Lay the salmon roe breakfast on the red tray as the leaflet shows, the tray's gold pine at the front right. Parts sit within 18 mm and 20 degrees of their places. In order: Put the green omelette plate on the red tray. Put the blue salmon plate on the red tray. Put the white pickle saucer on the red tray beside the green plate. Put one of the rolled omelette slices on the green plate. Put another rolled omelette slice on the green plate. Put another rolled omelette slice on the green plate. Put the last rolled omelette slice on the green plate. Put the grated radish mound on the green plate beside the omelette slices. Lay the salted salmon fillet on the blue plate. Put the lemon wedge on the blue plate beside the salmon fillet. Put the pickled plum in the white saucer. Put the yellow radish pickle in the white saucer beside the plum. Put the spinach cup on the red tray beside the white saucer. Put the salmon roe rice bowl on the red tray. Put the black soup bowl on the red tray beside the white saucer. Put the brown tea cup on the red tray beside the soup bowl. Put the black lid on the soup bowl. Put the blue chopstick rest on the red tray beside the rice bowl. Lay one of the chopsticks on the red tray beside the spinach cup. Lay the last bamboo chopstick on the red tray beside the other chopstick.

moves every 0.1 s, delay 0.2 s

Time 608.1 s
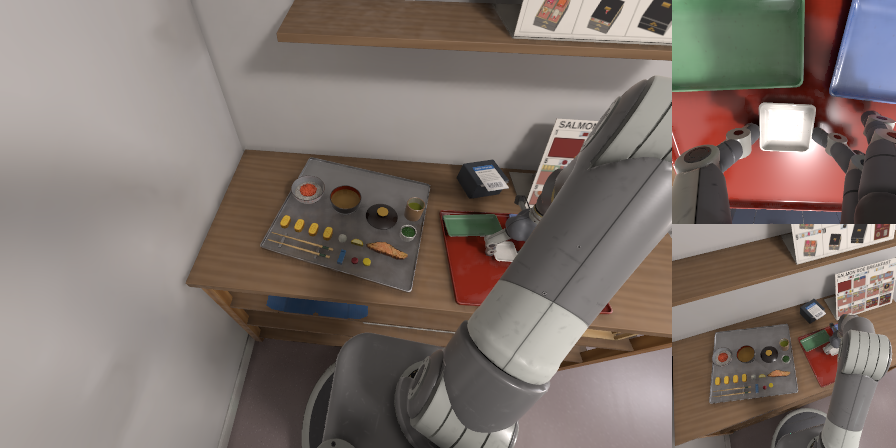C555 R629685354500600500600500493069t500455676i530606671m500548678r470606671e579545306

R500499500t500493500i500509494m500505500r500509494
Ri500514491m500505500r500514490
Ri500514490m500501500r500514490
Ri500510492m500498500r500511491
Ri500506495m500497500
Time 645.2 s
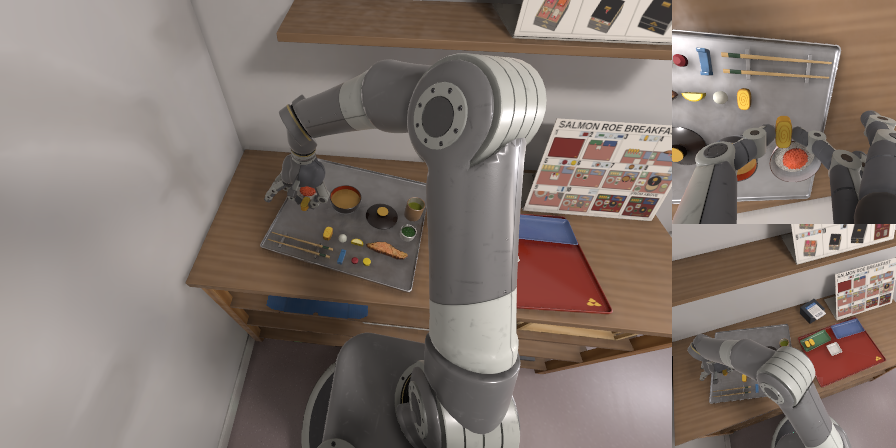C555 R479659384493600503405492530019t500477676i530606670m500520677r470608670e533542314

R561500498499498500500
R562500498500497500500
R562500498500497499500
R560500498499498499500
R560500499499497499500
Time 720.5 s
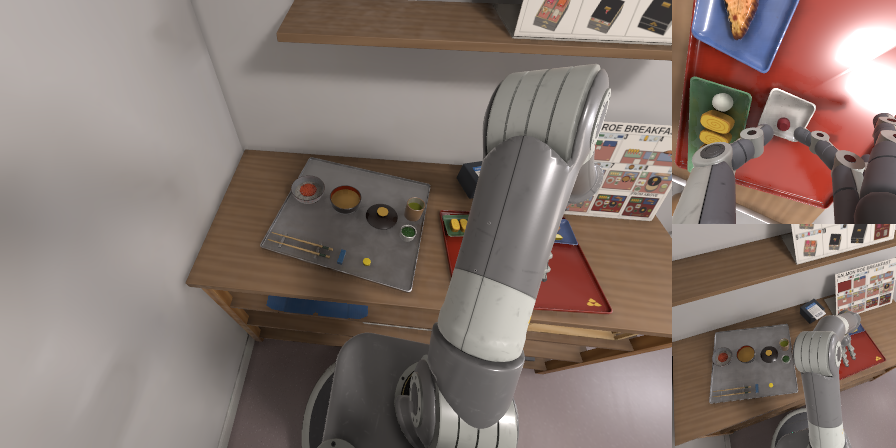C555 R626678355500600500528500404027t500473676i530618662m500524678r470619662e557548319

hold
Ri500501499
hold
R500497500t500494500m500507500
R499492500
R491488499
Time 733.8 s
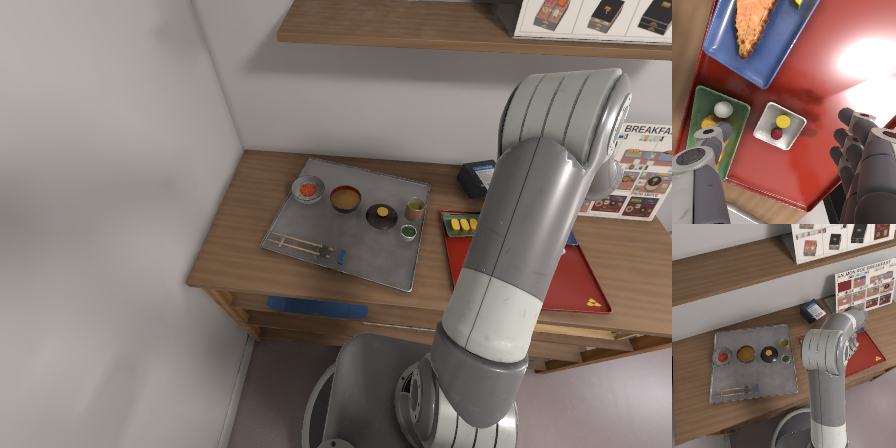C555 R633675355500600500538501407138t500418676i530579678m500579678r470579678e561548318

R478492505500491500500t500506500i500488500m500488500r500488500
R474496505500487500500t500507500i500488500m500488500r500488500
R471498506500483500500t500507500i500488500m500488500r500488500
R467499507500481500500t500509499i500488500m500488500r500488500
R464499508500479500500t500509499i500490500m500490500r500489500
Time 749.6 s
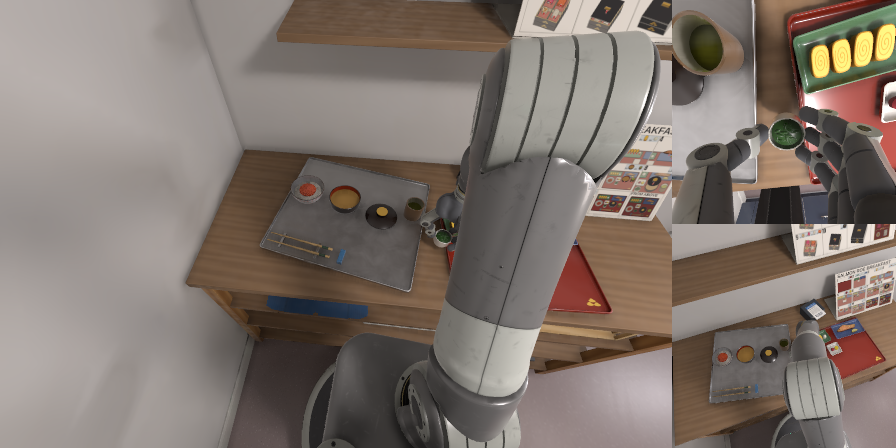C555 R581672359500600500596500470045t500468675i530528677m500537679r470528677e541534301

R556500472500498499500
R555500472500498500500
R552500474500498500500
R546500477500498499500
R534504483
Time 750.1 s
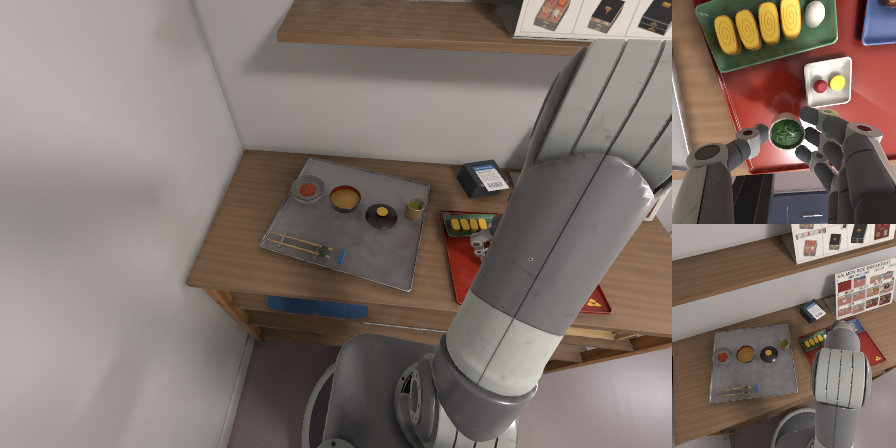C555 R612672343499600500597501474045t500468675i530528677m500537679r470528677e555534300

R522507489
R511507495t500507499i500499500m500490498r500499500
R503504499
hold
R499500500
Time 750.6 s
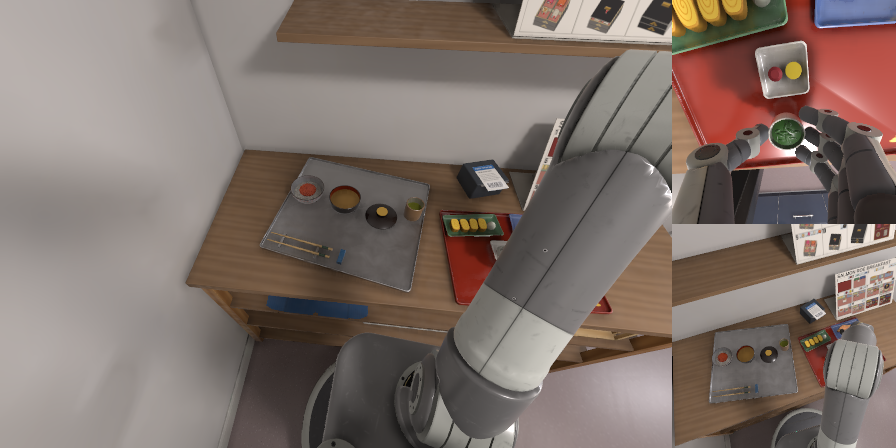C555 R626675336500600500597500476045t500468676i530528677m500537679r470528677e564537301

Rt500506498
Rt500505498m500491498r500501500
R500501500t500504499i500501500
R499505500
R499510500t500506499m500490498
R499512500t500507498i500499500r500499500
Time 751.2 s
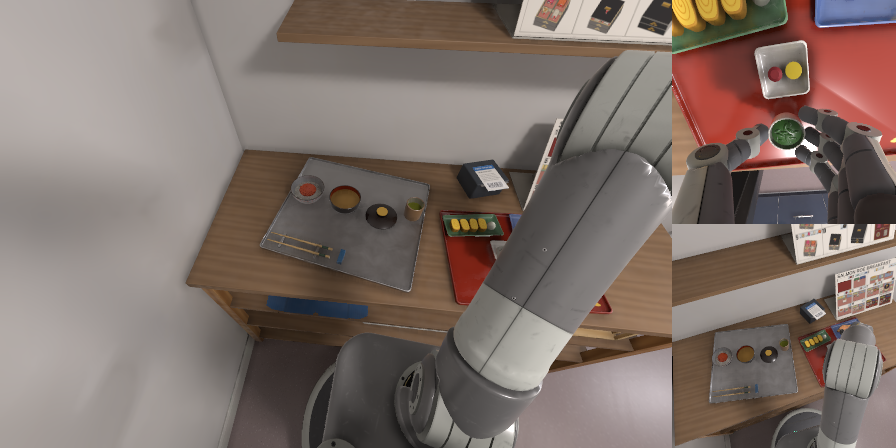C555 R626676336500600500597500476045t500468676i530527677m500537679r470528677e565537302

R499511500m500490498
R500507500
R500504500
R500502500
hold
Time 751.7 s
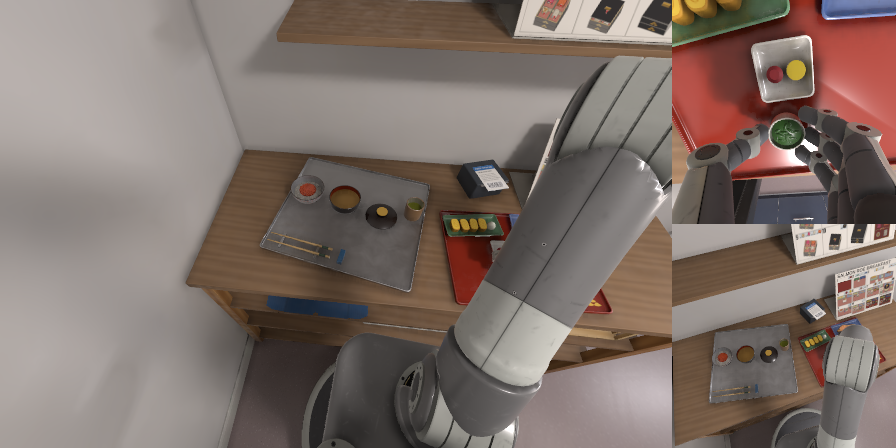C555 R625681336500600500597500476045t500468676i530527677m500536679r470527677e567539304

hold
Rt500503499m500495499
Rt500499500m500499500
Rt500498500i500502500m500501500r500502500
Rt500497500i500503500m500503500r500503500
Rt500496500i500505500m500504500r500505500
Rt500492500i500510500m500507500r500510500
Ri500509500m500504499
Ri500507500m500500499
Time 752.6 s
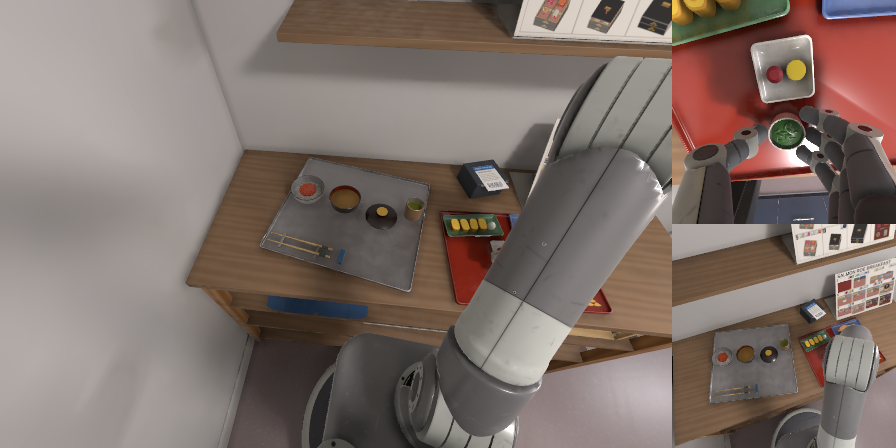C555 R625682336500600500597500476051t500465676i530529677m500539679r470530677e567539305

Ri500504501m500497500r500503501
Rm500497500
hold
hold
hold
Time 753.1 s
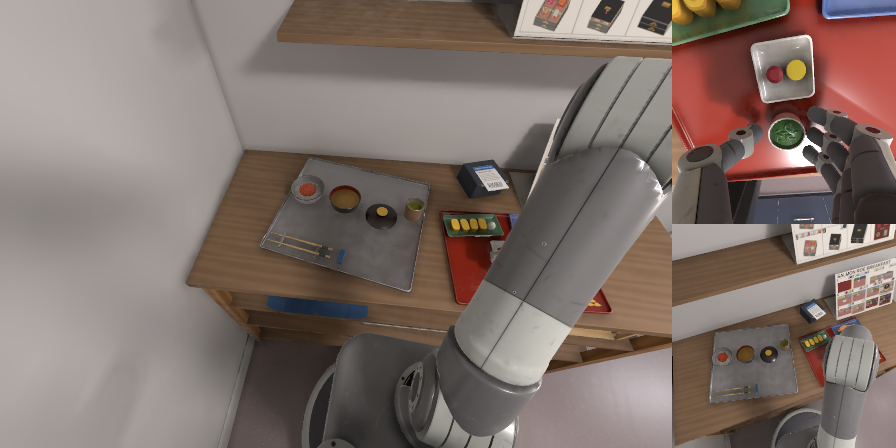C555 R625682336500600500597500476059t500459675i530540678m500541678r470539678e567539305

hold
R500497500
R500493500
R500488500
R500483500
R500484500
R500491500
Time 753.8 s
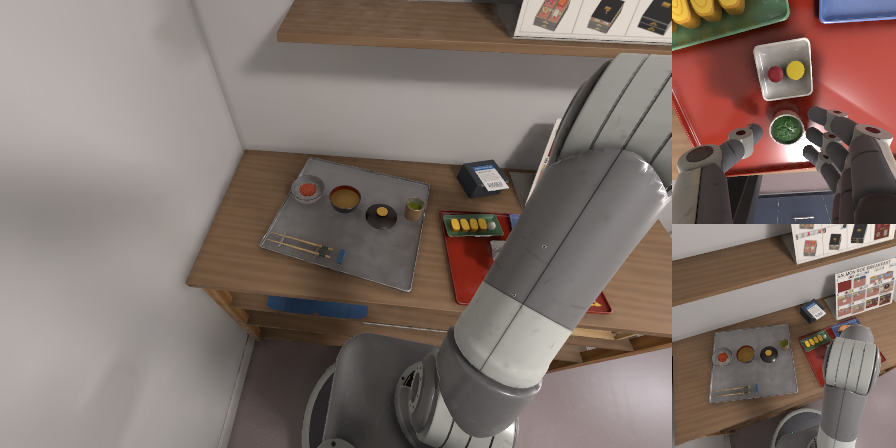C555 R625678336500600500597500476058t500459675i530540678m500540678r470539678e566538303

hold
hold
hold
hold
R500494500t500491500i500508500m500508500r500509500
R499487500t500483500i500517500m500516500r500517500
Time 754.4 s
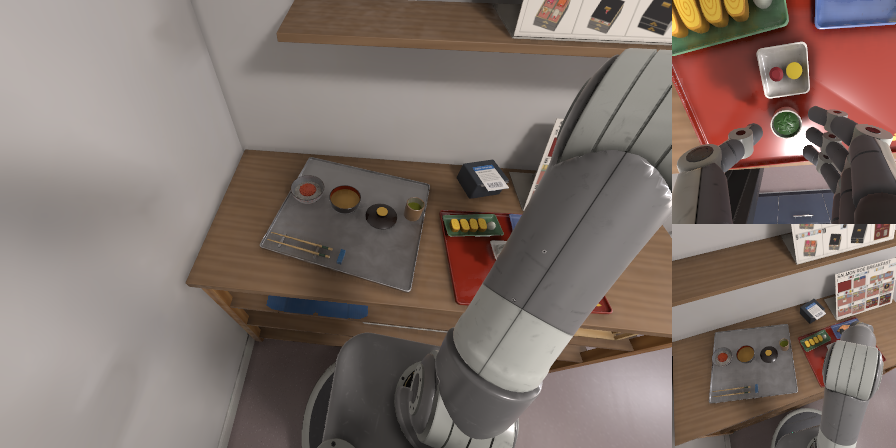C555 R625674336500600500597500476058t500459675i530540678m500540678r470539678e564536301

R495478502t500476500i500524500m500523500r500524500
R488471506499499500500t500476500i500526499m500525499r500526499
R473472514499497500500t500475500i500525499m500526499r500521499
R458477521500496500500r500517499
R448486526500494501500t500488500i500509500m500510500r500510500
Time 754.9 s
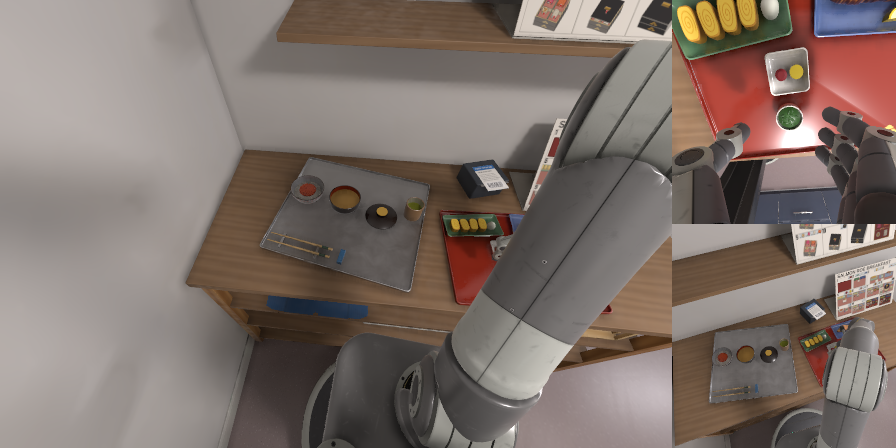C555 R623665338500600500597500476101t500438676i530563679m500562678r470562679e559532296

R445493527499492501500t500492500
R445498527499491500500t500494499r500502500
R444500528500490500500t500497500
R443500528500491501500t500499500
R444500528500491501500
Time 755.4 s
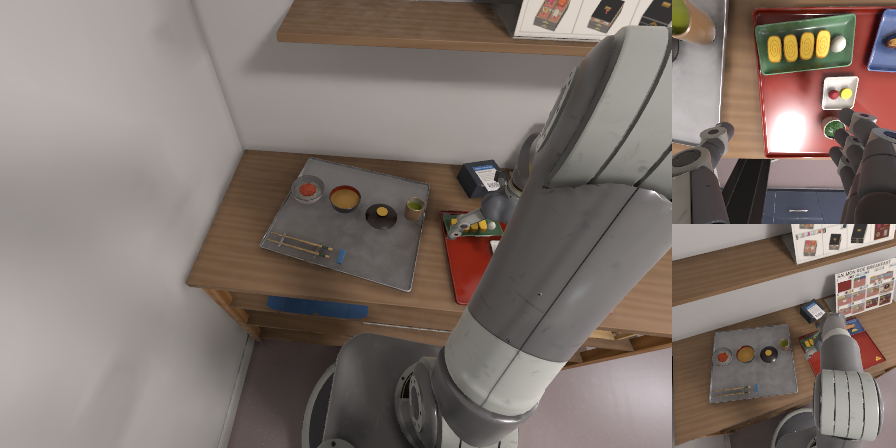C555 R595658351501600500599499489139t500419676i530580678m500580678r470580678e548528289

R445500528500491501500
R444500528500491501500
R444500528500491501500
R444500527501491501500
R444500527501491501500
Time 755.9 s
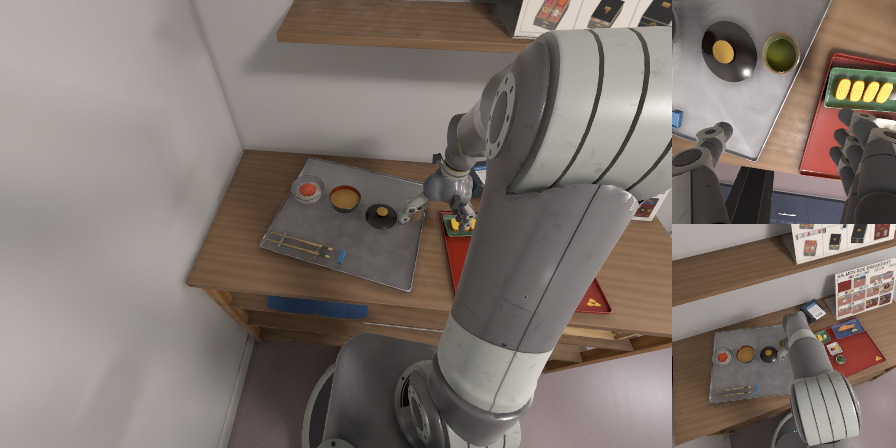C555 R564658368501600499600500507140t500417676i530580678m500580678r470580678e540529293

R445500527500491500500
R445500528500491500500
R444500528501491501500
R444500528501491501500
R444500528500491501500
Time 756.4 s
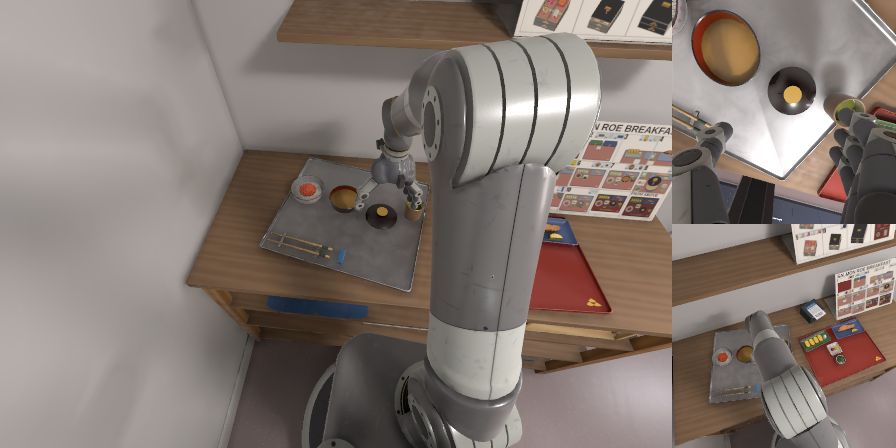C555 R533658383501600499597499524140t500417676i530580678m500580678r470580678e530535301

R444500528500491501500
R445500528501491500500
R445500527501491500500
R445501527501491501500
R449505525501493501500
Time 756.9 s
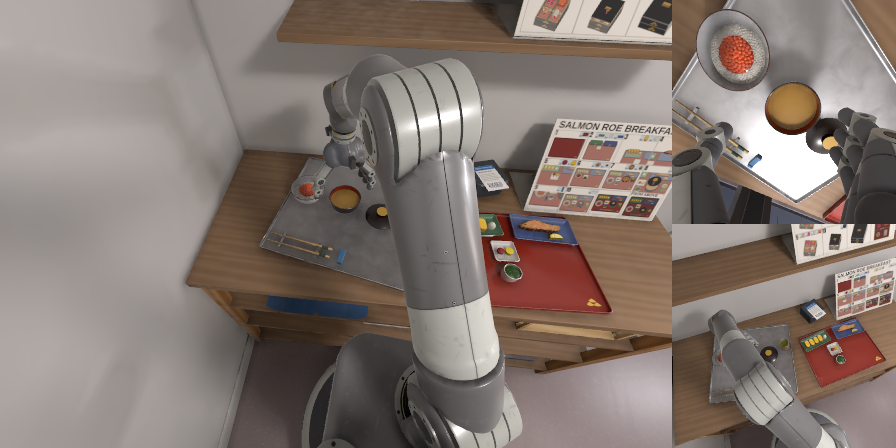C555 R501658399501600499591500540140t500417676i530580678m500580678r470580678e518545312

R457509521501496501500
R472515514
R486518508
R496513504
R500506501
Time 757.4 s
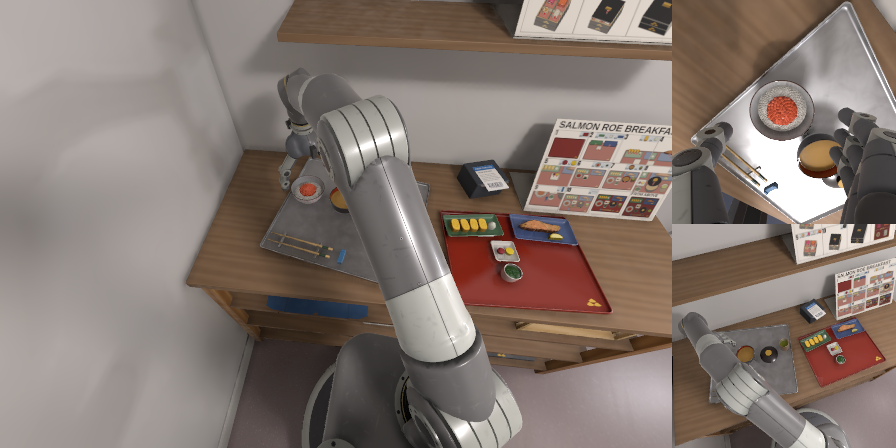C555 R476662411501600499587500550140t500417676i530580678m500580678r470580678e507561323

R501502499
hold
hold
hold
R501504500
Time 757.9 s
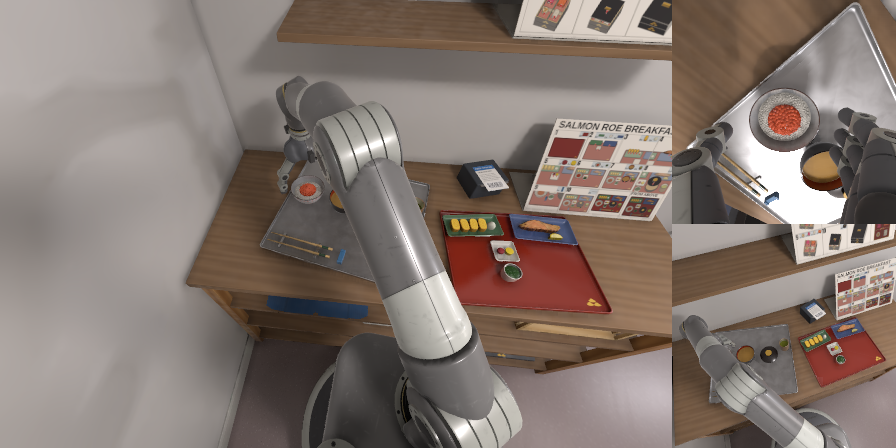C555 R475666412500600500587500550140t500417676i530580678m500580678r470580678e506563324

R501509500
R500514500
R500517500
R501516500
R501512500
R500508500
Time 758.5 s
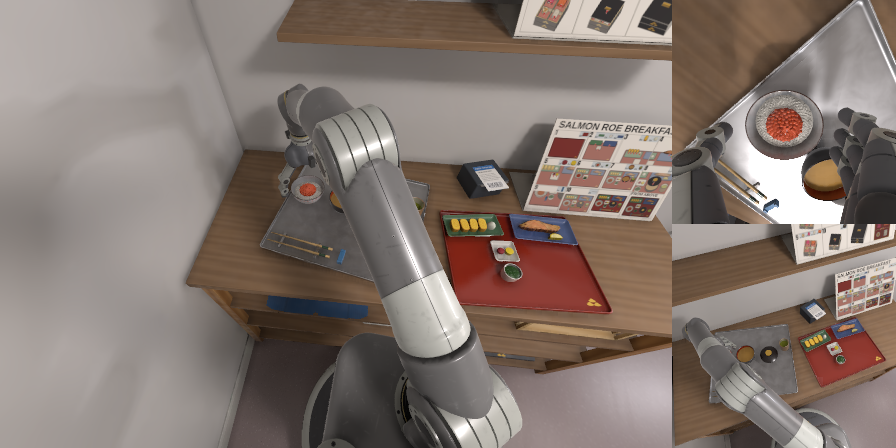C555 R475672412500600500587500550140t500417676i530580678m500580678r470580678e505565326

R500504499
hold
R500500500
hold
hold
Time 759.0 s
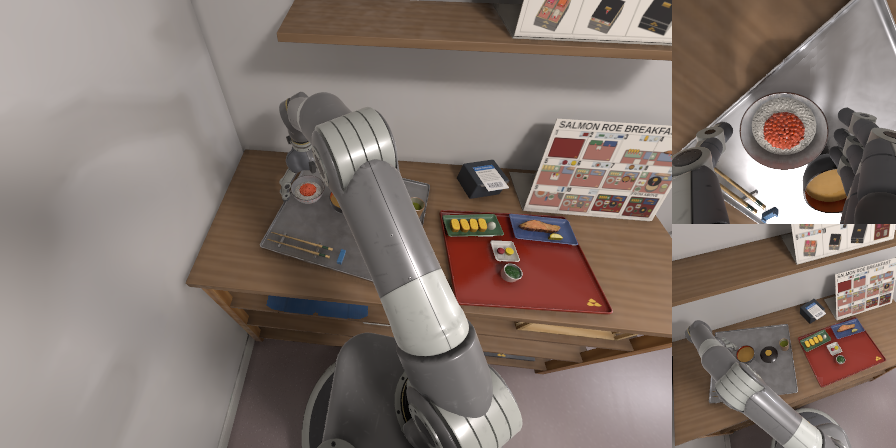C555 R475676412500600500587500550140t500417676i530580678m500580678r470580678e505566327

Rt500504500i500496500m500496500r500496500
Rt500512500i500488500m500488500r500488500
Rm500488500r500488500
Rt500509500i500489500m500488500r500488500
Rt500505500i500488500m500488500r500488500
Rt500505500i500488500m500488500r500489500
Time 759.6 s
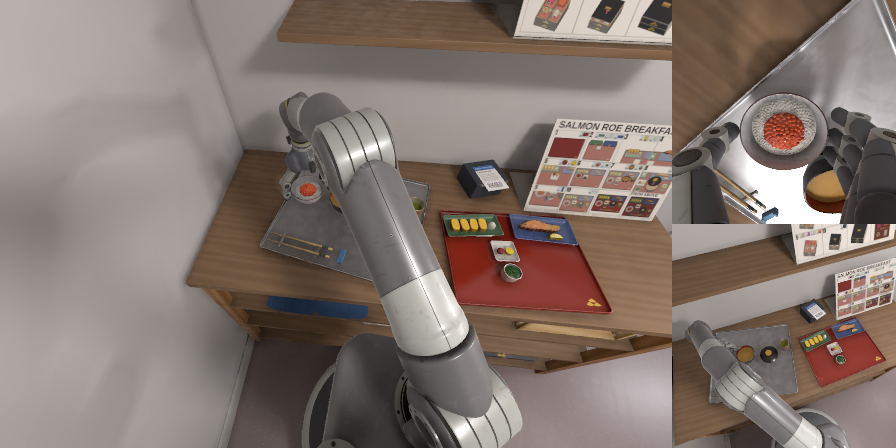C555 R475676412500600500587500550118t500428676i530569678m500569678r470569678e505566327

Rt500506499i500495500m500499500r500495500
Rt500497499m500499500r500499500
Rt500502501i500499500m500495501r500498500
Rt500509501i500495500m500490500r500495500
Rt500516501i500492500m500489500r500492500
Rt500515501r500494500
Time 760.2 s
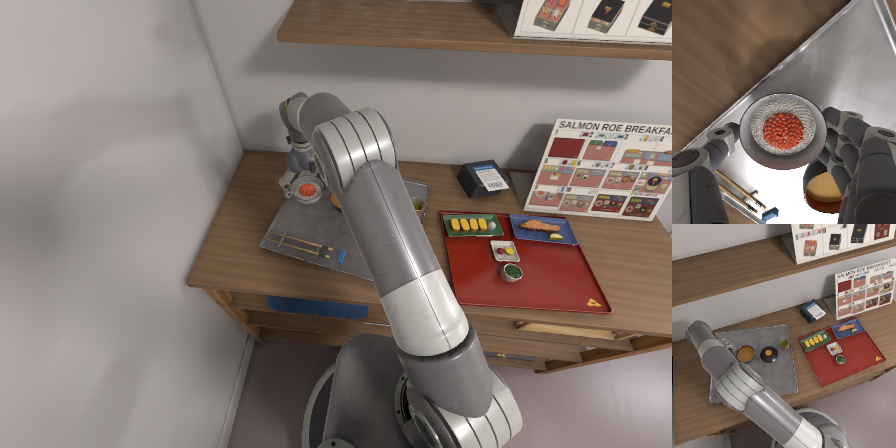C555 R475676412500600500587500550111t500429676i530559678m500563678r470558678e505566327

Rt500519500i500491500m500484500r500489500
Ri500491500m500483500
hold
R501499500
R500496500
R500492500
R500485500
R500478499
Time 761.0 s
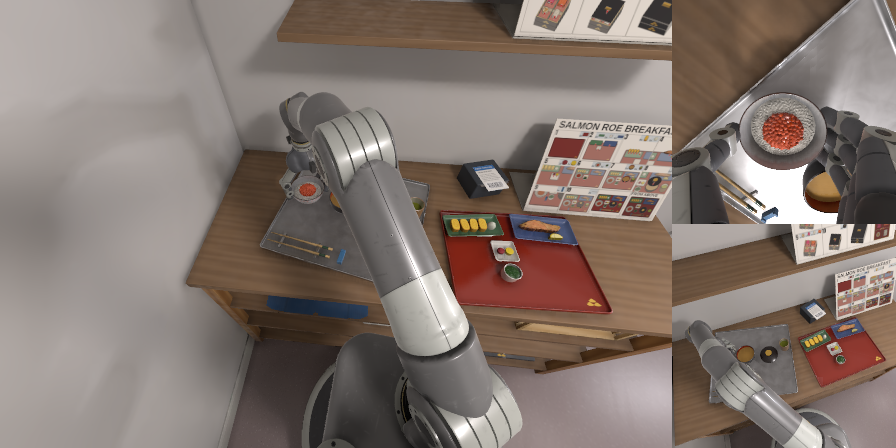C555 R475675412500600500587500550107t500432676i530554678m500562678r470555678e505566327

R499469497
R498465493
R494466482
R491472471
R495482462
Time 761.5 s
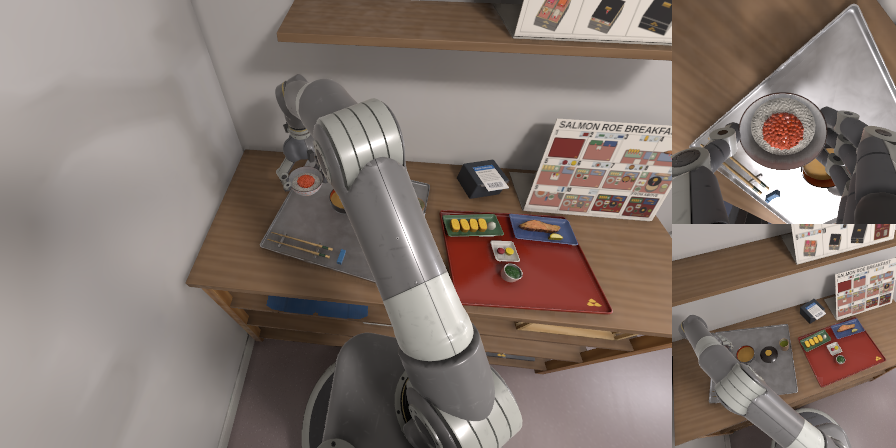C555 R475662411500600501587500550107t500432676i530554678m500562678r470555678e506560322

R504493458
R520498463499501500500
R533499470
R541499475
R543499478
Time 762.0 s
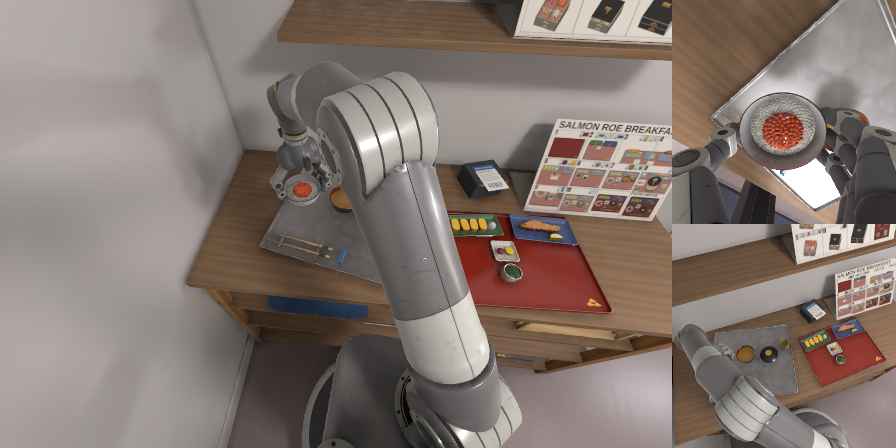C555 R476655391500600501587500549107t500432676i530554678m500562678r470555678e510544307

R544499482499501499500
R544499484
R545499484
R546498484500501500500
R545498485
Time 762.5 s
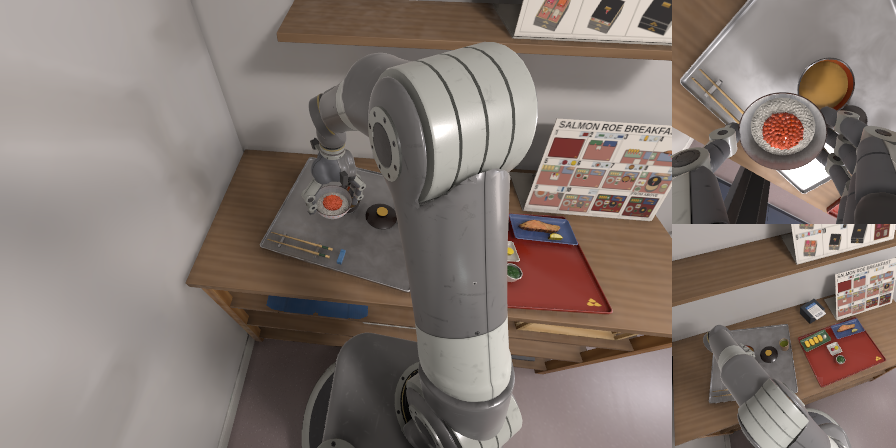C555 R499655380500600500588500548107t500432676i530554678m500562678r470555678e521534297

R545499485
R545499485499501499500
R545499485
R545499485
R544499485
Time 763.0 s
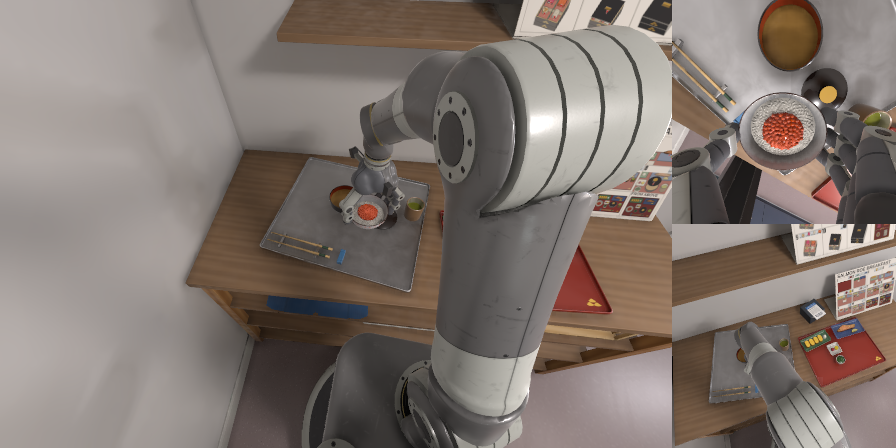C555 R525654371500600501588500547107t500432676i530554678m500562678r470555678e531529289

R545499484500501500500
R545499485
R545499485499501499500
R545499485499501499500
R544499485
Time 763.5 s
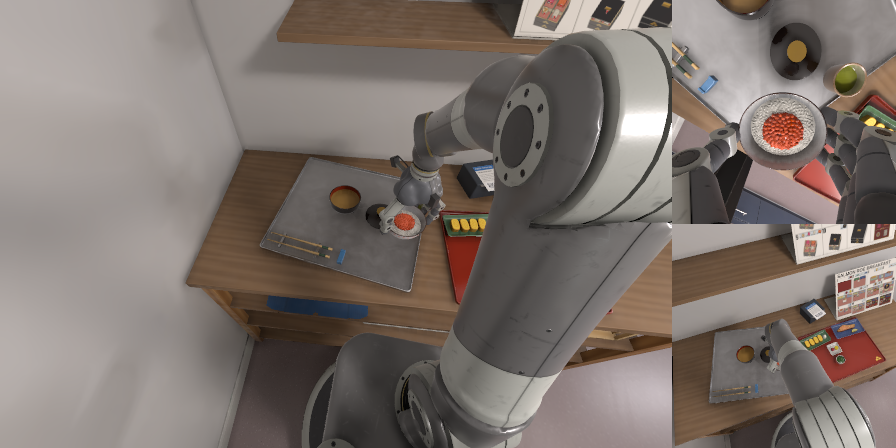C555 R550655362499600501589500546107t500432676i530554678m500562678r470555678e539526283

R545499484500501500500
R545499485
R545500485500501499500
R545502485
R544504485
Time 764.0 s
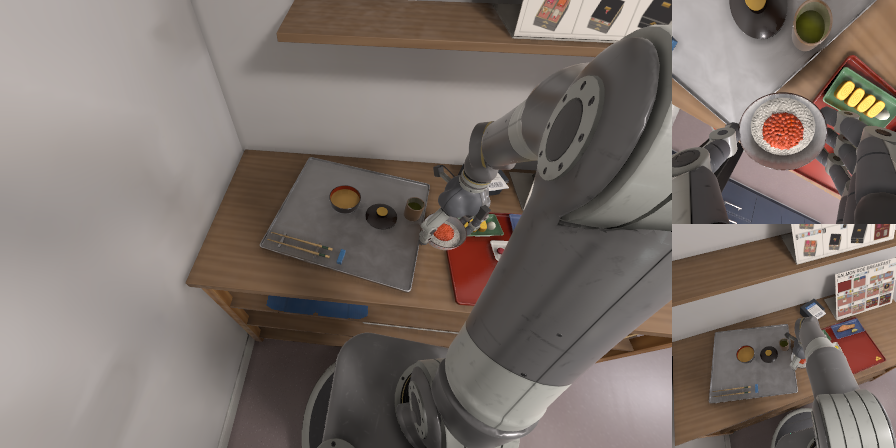C555 R575655354499600500589501545107t500432676i530554678m500562678r470555678e545525281

R541509487500501500500
R537515488
R527520491
R516522494
R506520497
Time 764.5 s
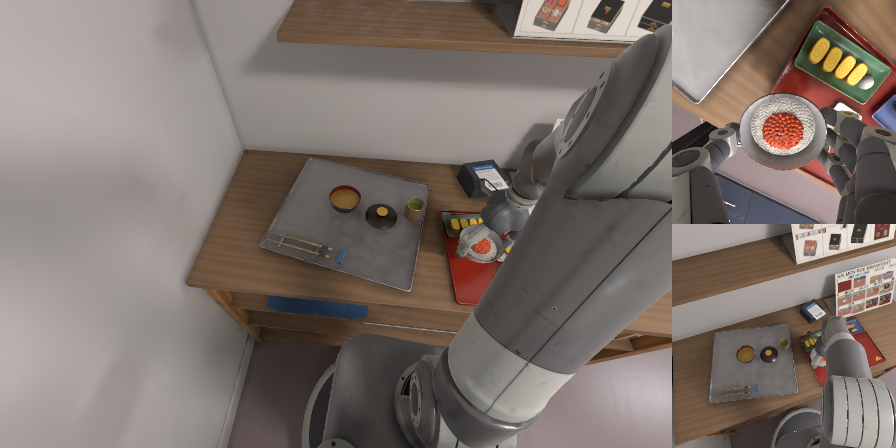C555 R598659346499600500590501544107t500432676i530554678m500562678r470555678e551527286

R501515499
R500508500
R500503499500500499500
hold
hold
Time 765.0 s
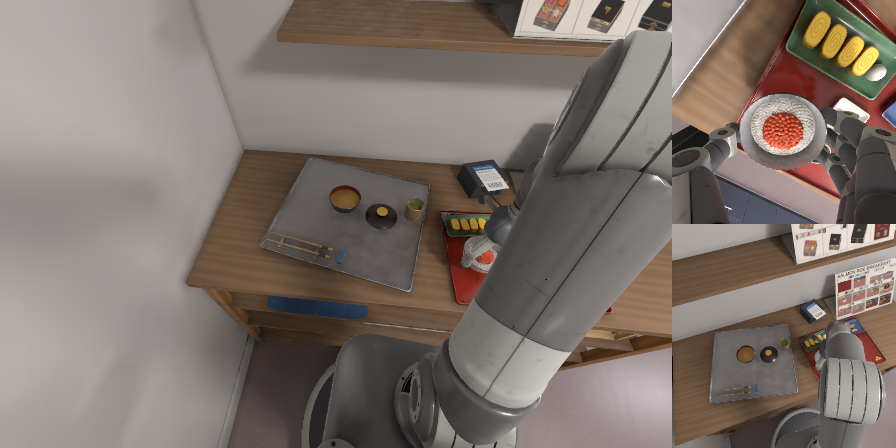C555 R603669344499600500590501544107t500432676i530554678m500562678r470555678e555531293

hold
hold
R499504501
R498510501
R498512500e499505510
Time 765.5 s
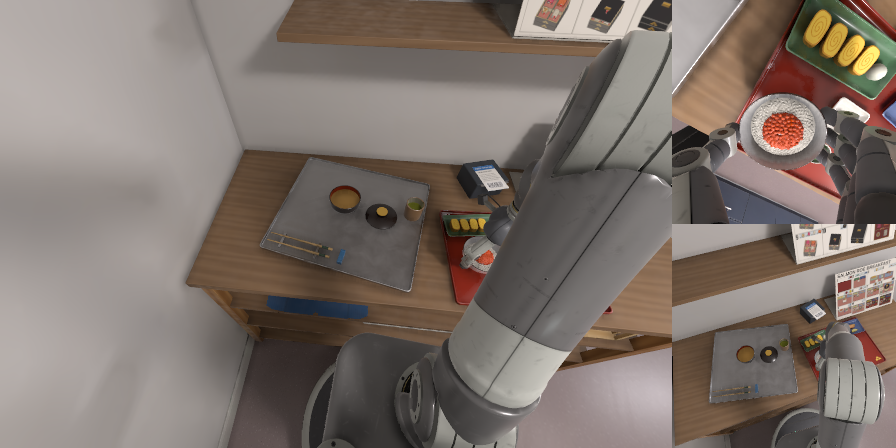C555 R603670344500600500590500544107t500432676i530554678m500562678r470555678e554530293

R499510500
R499507500
R500504500
hold
hold
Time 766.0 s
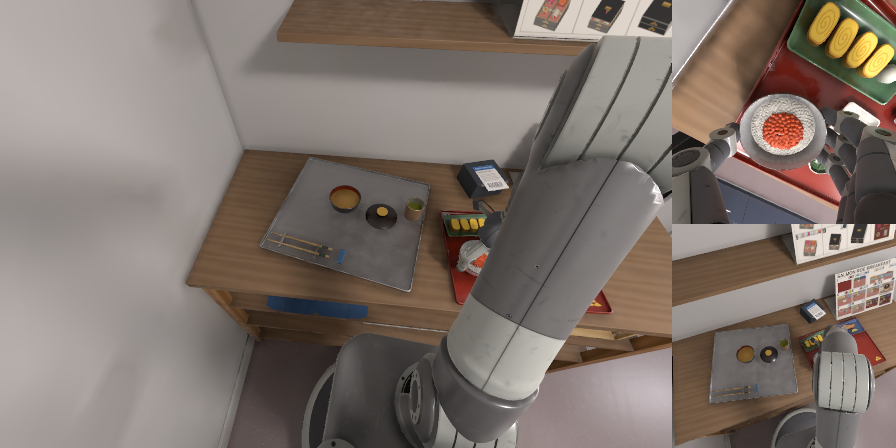C555 R602675344500600500590500544107t500432676i530554678m500562678r470555678e555533298

R500501500t500514501i500494500m500488500r500493500
R500500500t500505501i500498500m500496500r500498500
Rt500499500i500501500m500501500r500501500
Rt500498500i500502500m500502500r500502500
Rt500497500i500504500m500503500r500503500
Rt500496500i500505500m500504500r500504500
Rt500491500i500516500m500512500r500516500
Rt500494500m500509500
Rt500498500m500504500
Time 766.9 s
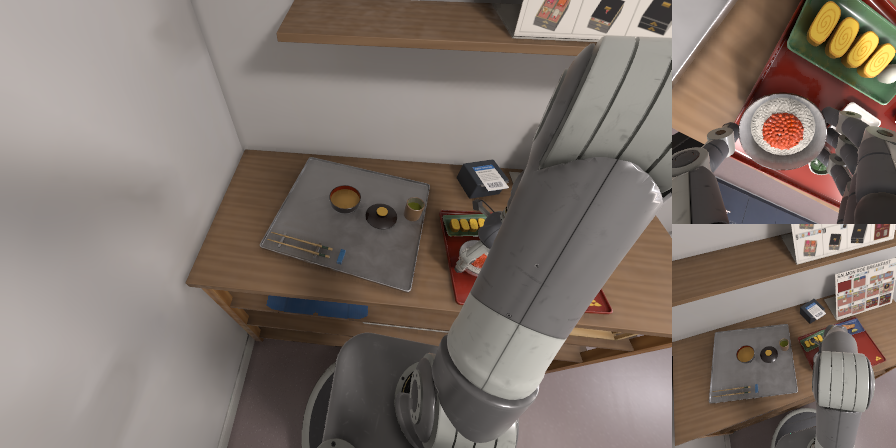C555 R602675344500600500590500544114t500428676i530558678m500565678r470558678e555533298

hold
Rt500502500
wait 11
R500499500
R500495500
R500490500
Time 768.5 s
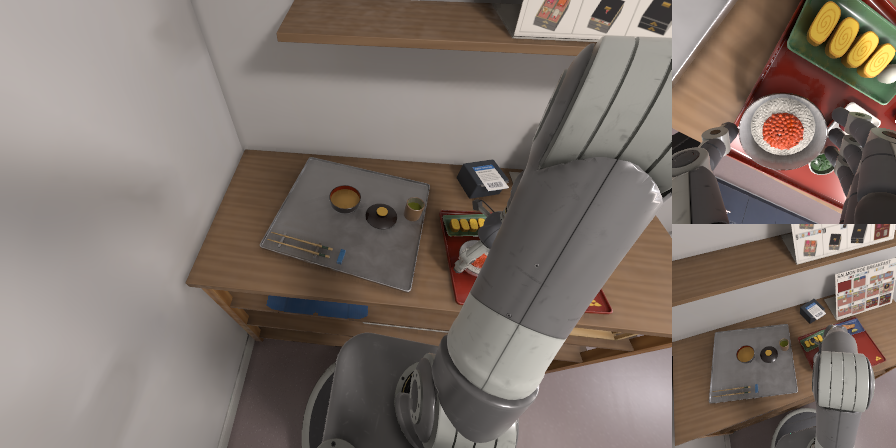C555 R602675344500600500590500544124t500425676i530572678m500573678r470572678e555533298

R500484500
R500480500
R500485500
R500493500
hold
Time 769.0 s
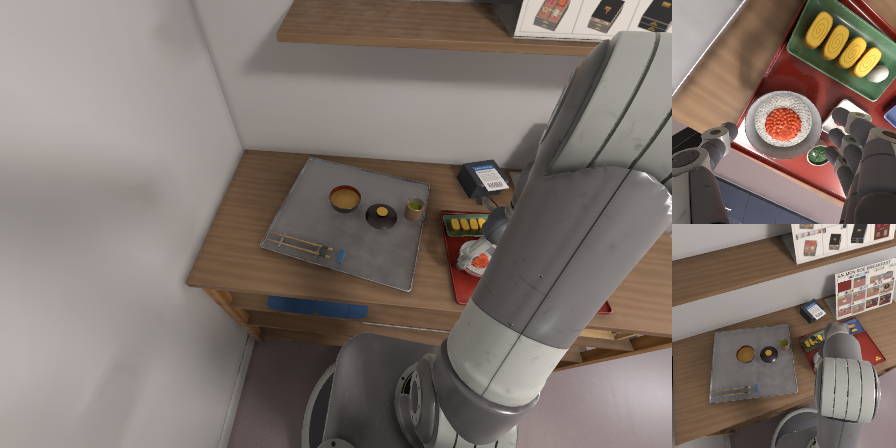C555 R602669344500600500590500544124t500425676i530572678m500573678r470572678e553530293

hold
hold
R500495500t500498500i500503500m500502500r500502500
R499489501
R491483505
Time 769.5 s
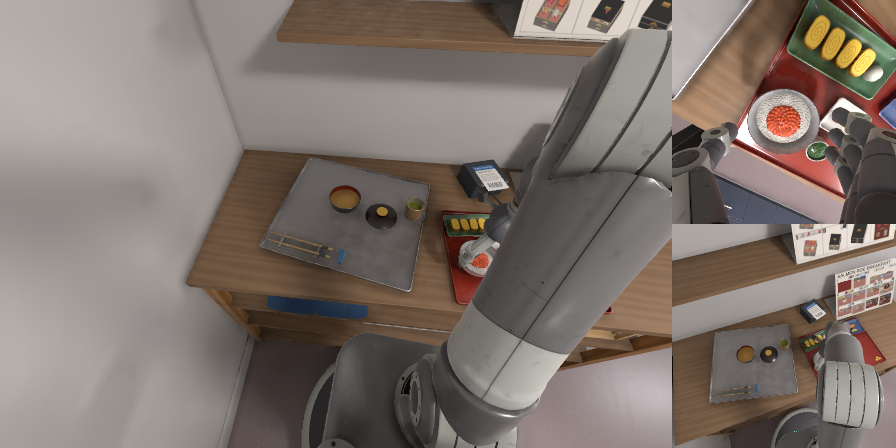C555 R602667344500600500590500544124t500425676i530572678m500573678r470572678e553530292

R481481511
R468485519
R457492525500499500500
R451497529
R449499531500499500500
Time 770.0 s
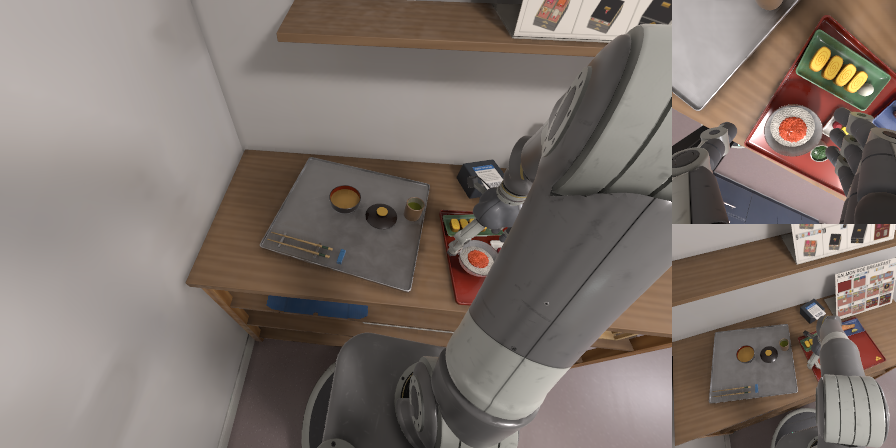C555 R591659351500600500590500544128t500423676i530574679m500574678r470574678e549527287

R448500531500498501500
R448501530
R448500531500499501500
R448500531500499500500
R448500531500498500500
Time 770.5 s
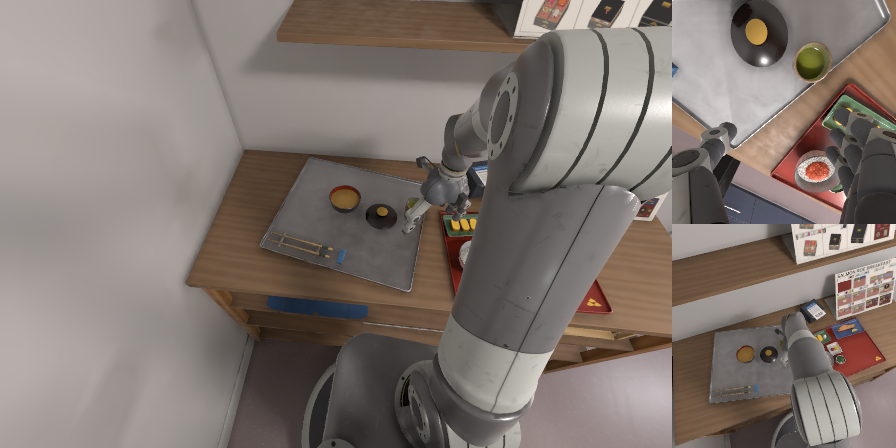C555 R563658368500600500589500546128t500423676i530574679m500574678r470574678e541529292

R449500530
R449500530501499501500
R448500531501499501500
R448500531501498501500
R450501530
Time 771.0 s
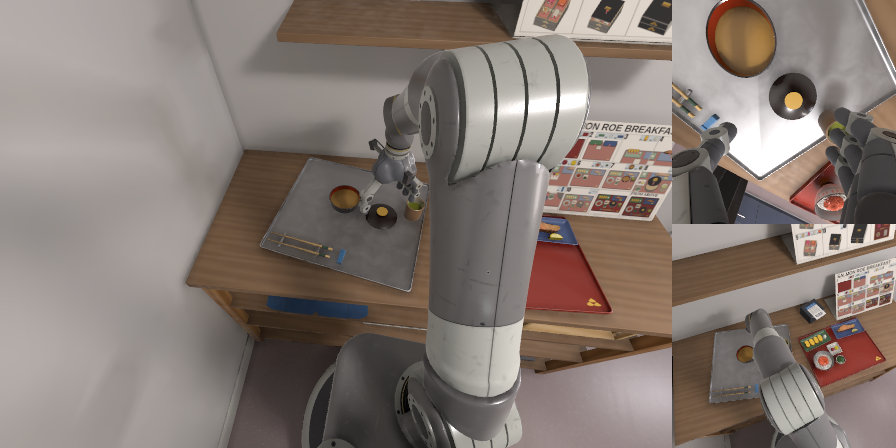C555 R533658385500600499588500548128t500423676i530574679m500574678r470574678e530535302

R455504527
R462508523500499500500
R474514515
R487518507
R497513502
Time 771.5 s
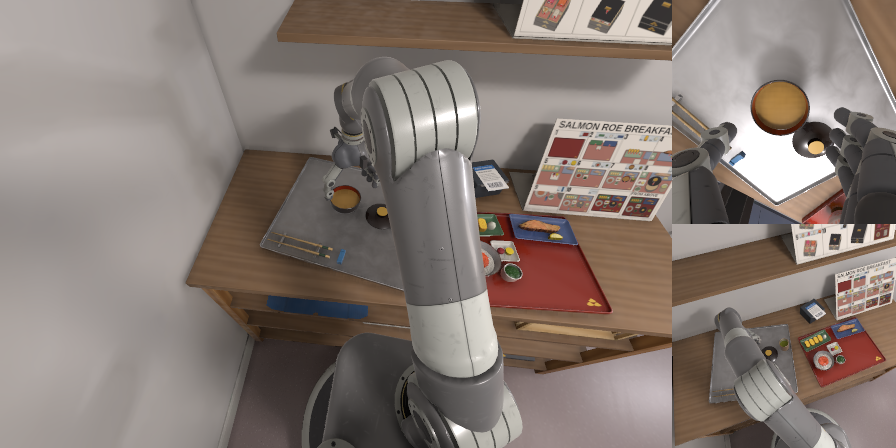C555 R509661400501600499587500550128t500423676i530574679m500574678r470574678e520545313

R500506500
hold
hold
hold
hold
